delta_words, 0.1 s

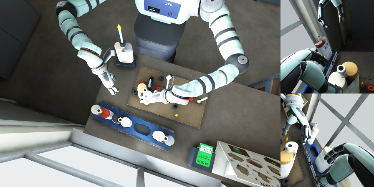R -118 750 202, 25 97 6, 22 0 -98, 40, tips 13 13 105, 18 65 105, 3 65 105. L 40 814 169, -17 91 37, 91 0 42, 65, tips 12 -1 104, 18 -79 105, 4 -78 105. Base. Camera 1061, 0 98 21, 100 0 0

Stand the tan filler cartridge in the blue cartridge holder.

R right 0 close 1t500500500i500501500m500500500 L left 1 away 1 ccw 9 open 1t500500500m500500500 B500500500
